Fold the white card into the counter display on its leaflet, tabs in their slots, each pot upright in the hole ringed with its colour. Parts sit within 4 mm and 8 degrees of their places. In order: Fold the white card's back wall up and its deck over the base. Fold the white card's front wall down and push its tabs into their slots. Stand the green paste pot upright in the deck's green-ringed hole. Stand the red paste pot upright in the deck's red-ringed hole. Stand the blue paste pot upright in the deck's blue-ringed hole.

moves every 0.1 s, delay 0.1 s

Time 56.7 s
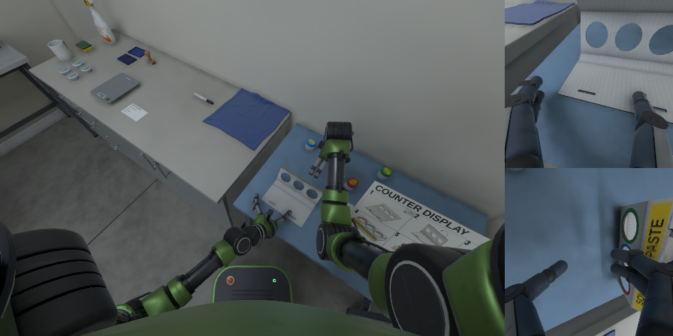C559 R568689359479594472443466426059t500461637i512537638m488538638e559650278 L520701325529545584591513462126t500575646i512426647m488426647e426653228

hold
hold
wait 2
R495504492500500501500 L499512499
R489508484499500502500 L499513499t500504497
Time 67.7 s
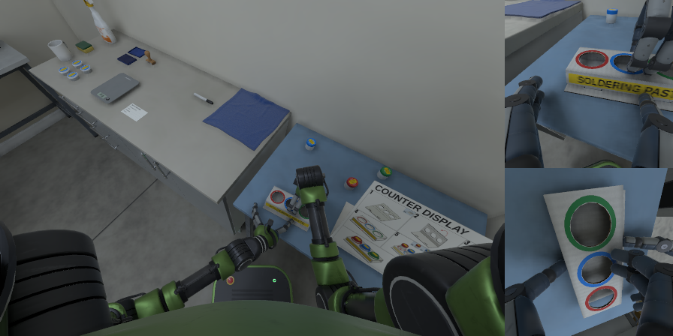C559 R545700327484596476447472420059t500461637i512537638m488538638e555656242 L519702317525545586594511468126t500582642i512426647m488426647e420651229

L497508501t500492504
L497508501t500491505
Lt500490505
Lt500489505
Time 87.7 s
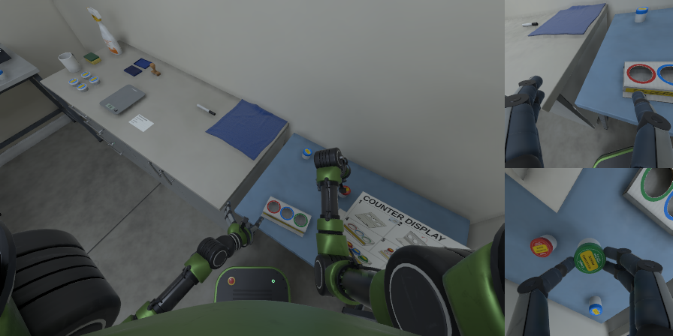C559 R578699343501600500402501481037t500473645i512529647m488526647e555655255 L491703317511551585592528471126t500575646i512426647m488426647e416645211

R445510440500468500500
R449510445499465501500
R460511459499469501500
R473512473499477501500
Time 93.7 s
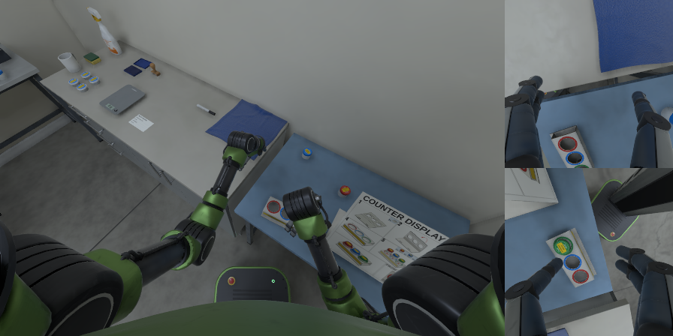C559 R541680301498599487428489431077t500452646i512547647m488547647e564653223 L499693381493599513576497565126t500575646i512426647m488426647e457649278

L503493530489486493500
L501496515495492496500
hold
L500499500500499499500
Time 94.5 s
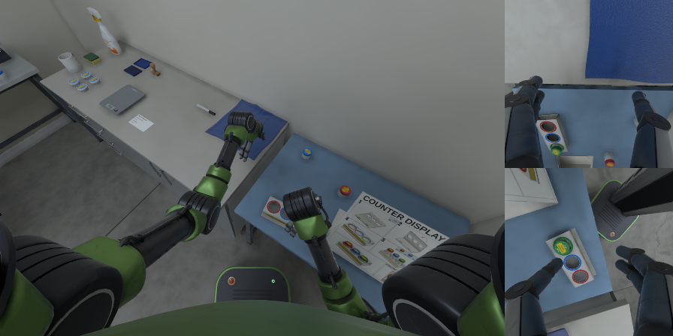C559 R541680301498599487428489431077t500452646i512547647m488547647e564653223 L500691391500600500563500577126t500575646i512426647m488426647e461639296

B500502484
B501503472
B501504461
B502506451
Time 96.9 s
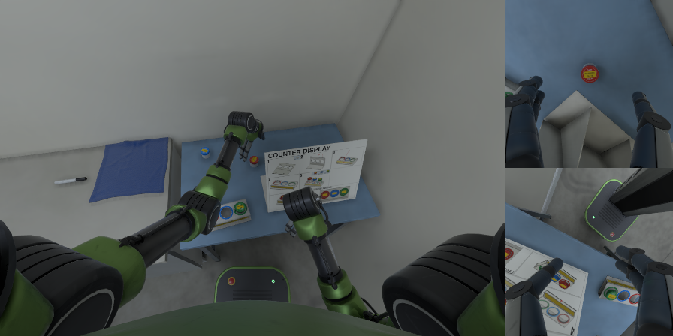C559 R541680301498599487428489431077t500452646i512547647m488547647e564653223 L500691391500600500563500577126t500575646i512426647m488426647e461639296

L502529498t500488500i500512500m500512500
L502533498t500489500i500511500m500511500
L501530498t500489500i500511500m500511500
L500523499t500489500i500511500m500511500
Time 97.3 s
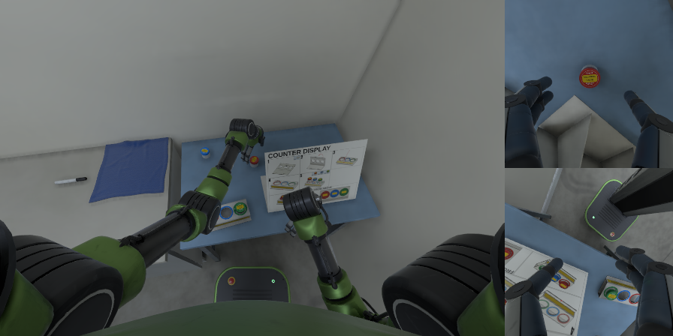C559 R541680301498599487428489431077t500452646i512547647m488547647e564653223 L501701391500600499563501577103t500561646i512440647m488440647e462639296

L500512499t500489500i500511500m500511500
Lt500498500i500502500m500502500
Lt500490500i500508500m500508500
Lt500499500i500501500m500501500
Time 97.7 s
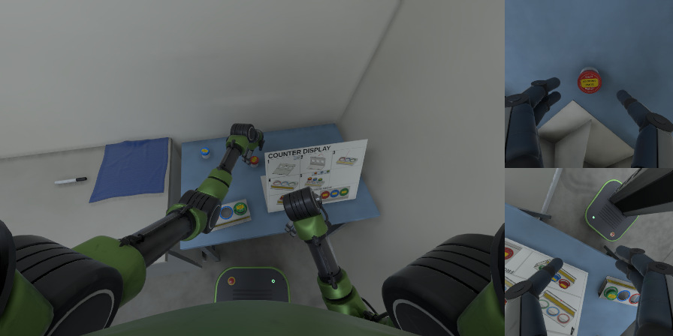C559 R541680301498599487428489431077t500452646i512547647m488547647e564653223 L501706391500600500563500577084t500551646i512450647m488450647e462638296

Lt500490500i500508500m500508500
L500501499t500498500i500503500m500503500
L500510499t500496500i500504500m500504500
L501520500t500496500i500505500m500505500
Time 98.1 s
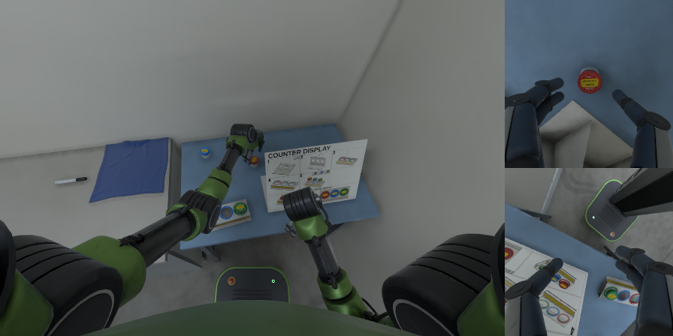C559 R541680301498599487428489431077t500452646i512547647m488547647e564653223 L501706391500600500563500577071t500544646i512456647m488456647e462638296

L502526500501500500500
L502525499t500496500i500505500m500505500
L501517499t500495500i500505500m500505500
L500507499t500495500i500505500m500505500
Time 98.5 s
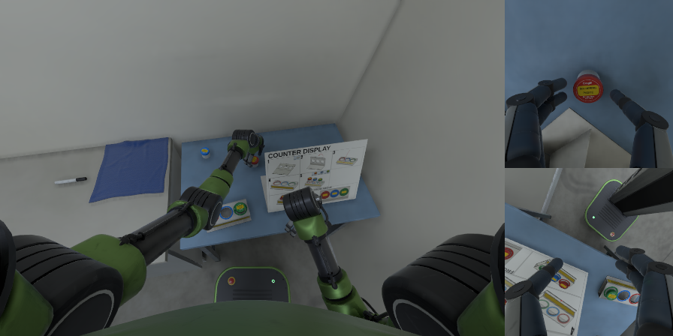C559 R541680301498599487428489431077t500452646i512547647m488547647e564653223 L502715391500600500563500577062t500540646i512461647m488461647e463637298

Lt500495500i500505500m500505500
Lt500494500i500505500m500505500
Lt500494500i500505500m500505500
Lt500494500i500505500m500505500
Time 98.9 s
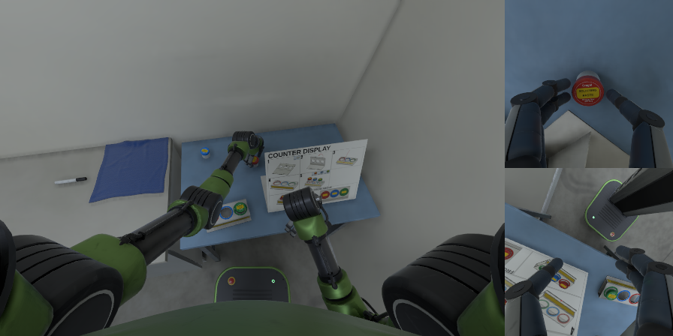C559 R541680301498599487428489431077t500452646i512547647m488547647e564653223 L502716391500600500563500577051t500534646i512466647m488466647e463636299

Lt500494500i500506500m500506500
Lt500494499i500506499m500506499
Lt500493499i500506499m500506499
Lt500497499i500502499m500502499
Lt500492498i500506499m500505499
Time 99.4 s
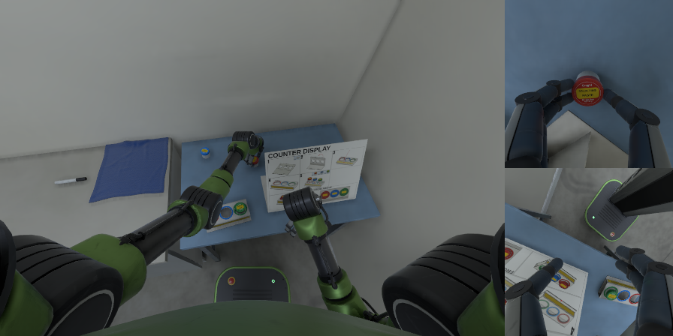C559 R541680301498599487428489431077t500452646i512547647m488547647e564653223 L502716391500600500563500577040t500528646i512471647m488472647e463636299

Lt500487496i500510498m500509498
Lt500485495i500512497m500511497
hold
Lt500487496
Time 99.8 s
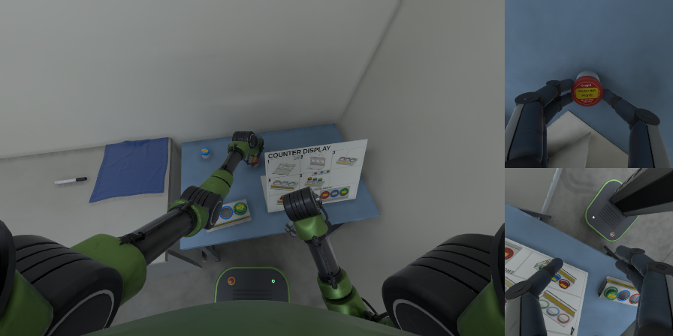C559 R541680301498599487428489431077t500452646i512547647m488547647e564653223 L502716391500600500563500577038t500526645i512471647m488472646e463636299

L499497498i500512497
L497489496500501500500
L493481489500502500500
L482479473500508500500
L471482454500514500500
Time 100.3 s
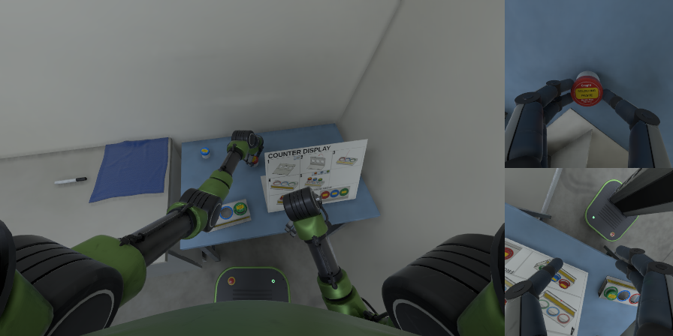C559 R541680301498599487428489431077t500452646i512547647m488547647e564653223 L501713390500600501564500577038t500526645i512471647m488472646e462638296

L462487441500518500500
L457490435500520500500
L456493433499520500500
L456494433499520500500
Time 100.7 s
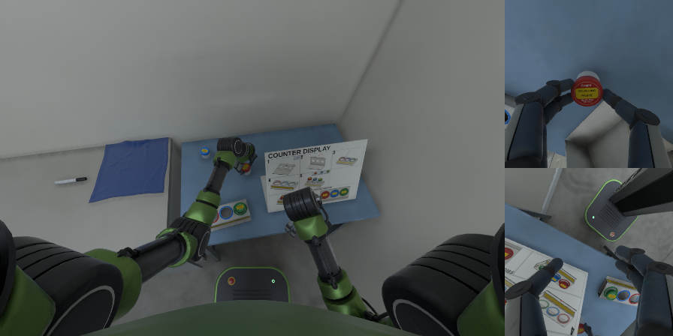C559 R542680301497599487428489431077t500452646i512547647m488547647e564653223 L488707370500600501579499561038t500526645i512471647m488472646e451652272

L457494433499520500500
L457494433499521500500
L457494432499521500500
L457494433499521501500
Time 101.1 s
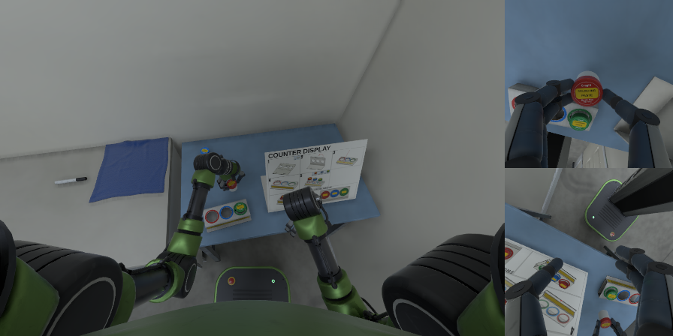C559 R541680302497599487428489431077t500452646i512547647m488547647e564653223 L473705347501600501592499540038t500526645i512471647m488472646e445656251

L458495435499520501500
L461497440499518501500
L471501454499514500500
L481506470499509500500
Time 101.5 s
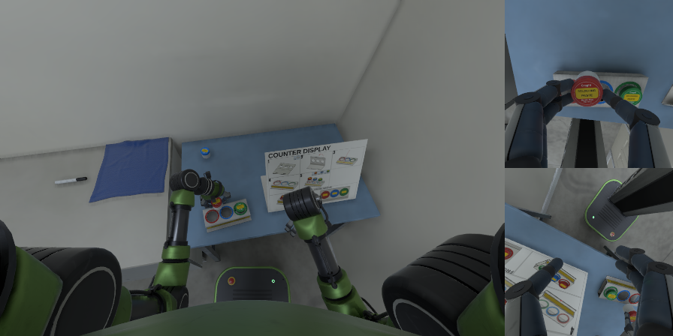C559 R542680302498599487428489431077t500452646i512547647m488547647e565653224 L460704327500600501598499520038t500526645i512471647m488472646e444656237

L491506485
L496504494
hold
hold
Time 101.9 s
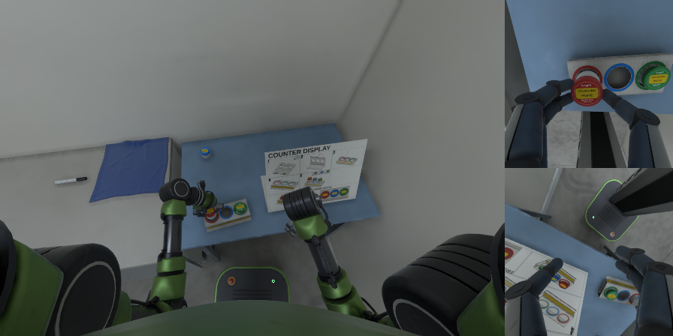C559 R542680302498599487428489431077t500452646i512547647m488547647e564653224 L455705320501600501599499512038t500526645i512471647m488472646e445655232

hold
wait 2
L500501498500499500500
L500504497500498500500
L500508497
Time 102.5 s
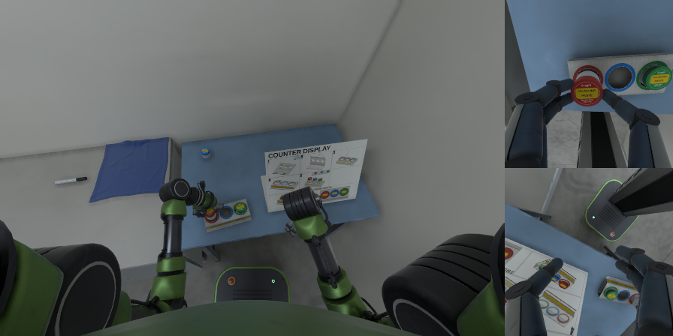C559 R542680302498599487428489431077t500452646i512547647m488547647e564653224 L455706320500600500599500513038t500526645i512471647m488472646e445655232

L500511498
L500515499
L500518499
L500517499
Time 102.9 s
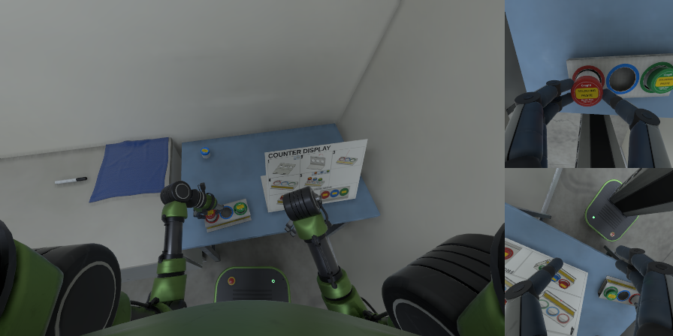C559 R542680302498599487428489431077t500452646i512547647m488547647e564653224 L455709319500600500599500514038t500526645i512471647m488472646e445655231

L500514499
L500509499
hold
L501501499
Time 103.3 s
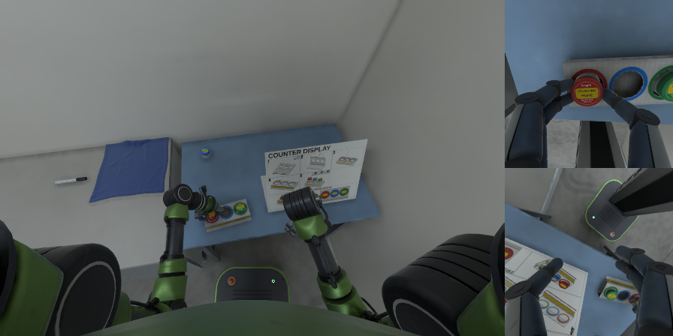C559 R542680302498599487428489431077t500452646i512547647m488547647e564653224 L455715319500600500599500514038t500526645i512471647m488472646e445655231

hold
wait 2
Lt500491498i500509498m500508498
Lt500497499i500503499m500503499
Lt500501500i500499500m500499500
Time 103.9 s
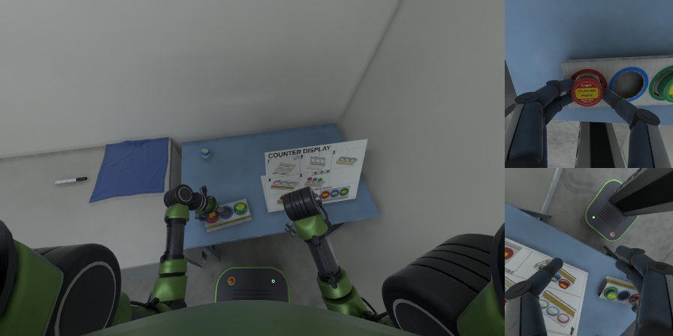C559 R542680302498599487428489431077t500452646i512547647m488547647e564653224 L456715319500600500599500514038t500526645i512471647m488472646e445655231

L499497500t500502500i500498500m500498500
L499488503t500503500i500497500m500497500
L498478506502502502500t500504500i500496500m500496500
L498477512510511507500t500514500i500488500m500488500
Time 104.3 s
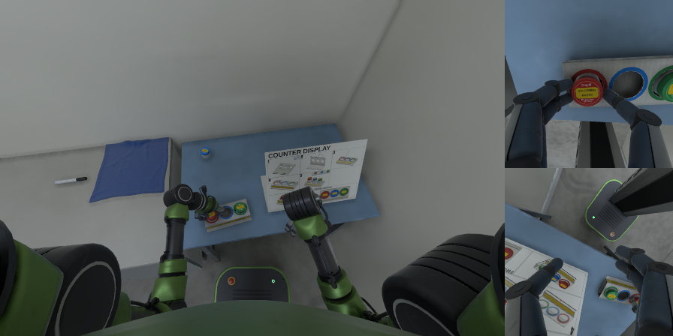C559 R542680302498599487428489431077t500452646i512547647m488547647e564653224 L455713320500600500599500514044t500529645i512468647m488469646e445655231

L497483517519520513500t500518500i500484500m500484500
L496491522525528517500i500488500
L495495526526531519500
L495497528525533520500
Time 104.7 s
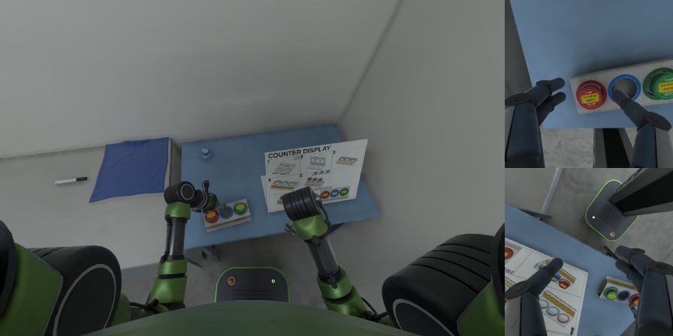C559 R542680302498599487428489431077t500452646i512547647m488547647e564653224 L454708325490598519599511496072t500545645i512455647m488456647e445655229

L494498529523534520500
L494498529521535521500
L494498529520535521500
L493498529518536521500
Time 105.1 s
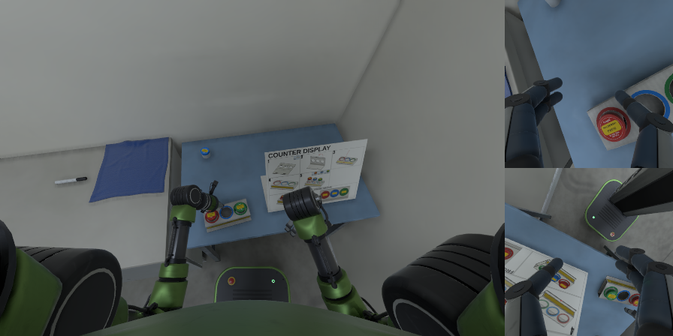C559 R542680302498599487428489431077t500452646i512547647m488547647e564653224 L452707337482584552584540464077t500548645i512454647m488453646e444654228

L493499528516536521500
L492498529515537522500
L493498529513538522500
L492498529512538522500
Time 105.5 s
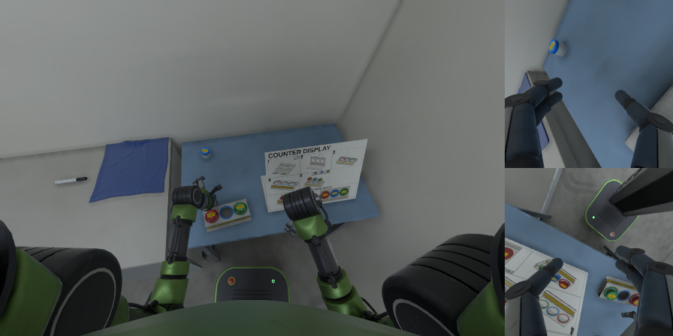C559 R541680302498599487428489431077t500452646i512547647m488547647e564653224 L449706348491567574550567445077t500548645i512454647m488453646e444655230

L492498528510538523500
L492498529509538523500
L493497529507538523500
L493497529506539523500
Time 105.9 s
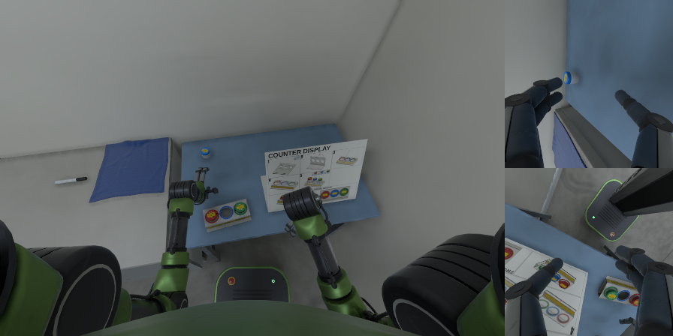C559 R542680302498599487428489431077t500452646i512547647m488547647e564653224 L447705358511557582502582443077t500548645i512454647m488453646e445656237

L493497529505539524500
L492497529503539524500
L492496529502538525500
L493496529501538525500
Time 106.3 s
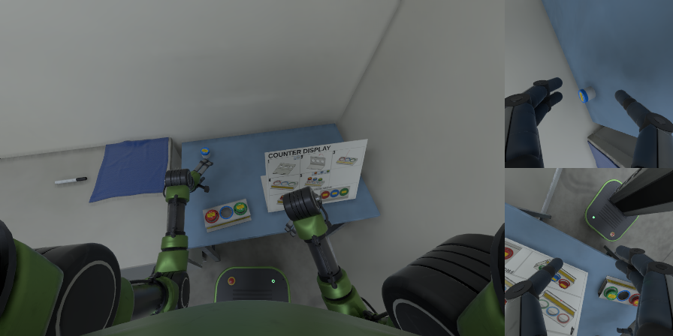C559 R542680302498599487428489431077t500452646i512547647m488547647e564653224 L445705369533558575454579459077t500548645i512454647m488453646e444656249

L493496529500538525500
L494496529498538525500
L494496529497537525500
L495495529496537525500
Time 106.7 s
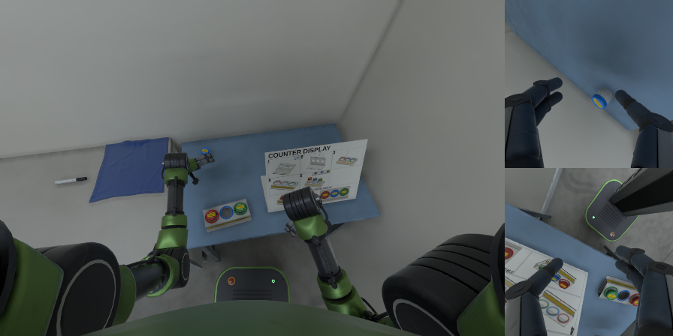C559 R542680302498599487428489431077t500452646i512547647m488547647e565653223 L443704379545570556420560489077t500548645i512454647m488453646e442654264

L495495528496537526500
L496495528495537526500
L496496528494537527500
L496496529493536527500
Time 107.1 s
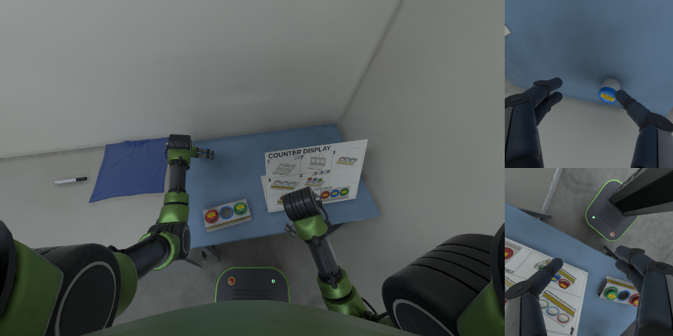C559 R542680301498599487428489431077t500452646i512547647m488547647e565653223 L441703389541586531410533527077t500548645i512454647m488453646e441649280

L497496528493536527500
L497497526492535527500
L498500523492533527500
L498505519494526521500
